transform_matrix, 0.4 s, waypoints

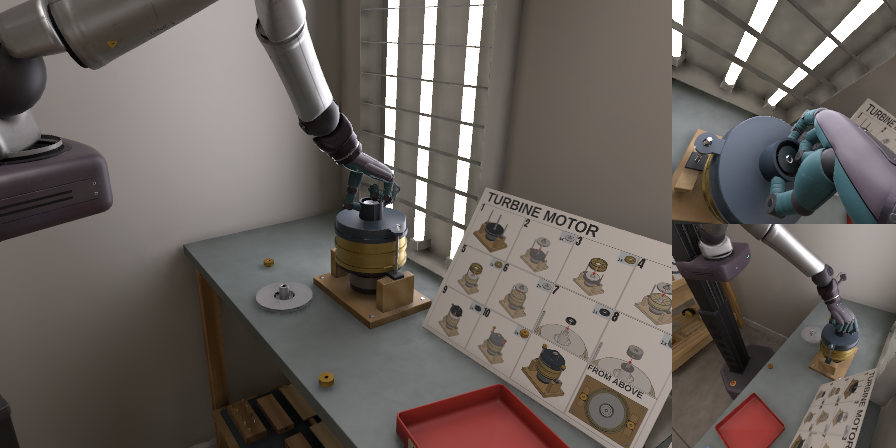R 646 -166 201, 1 0 -100, 84 -54 1, 28, tips 16 17 108, 17 75 107, 6 44 70, -10 40 62, -21 39 56. Base. Camera -192 -754 572, 72 59 -37, 63 -78 -1
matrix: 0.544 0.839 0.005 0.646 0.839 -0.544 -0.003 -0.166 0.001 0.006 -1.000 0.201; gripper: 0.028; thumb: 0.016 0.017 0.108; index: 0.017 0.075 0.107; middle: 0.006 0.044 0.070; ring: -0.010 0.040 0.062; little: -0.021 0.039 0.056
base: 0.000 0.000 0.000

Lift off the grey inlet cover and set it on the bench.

matrix: 0.546 0.838 0.002 0.648 0.838 -0.546 0.002 -0.163 0.003 0.001 -1.000 0.273; gripper: 0.013; thumb: 0.017 0.029 0.104; index: 0.018 0.065 0.104; middle: 0.006 0.044 0.066; ring: -0.010 0.041 0.058; little: -0.021 0.039 0.053
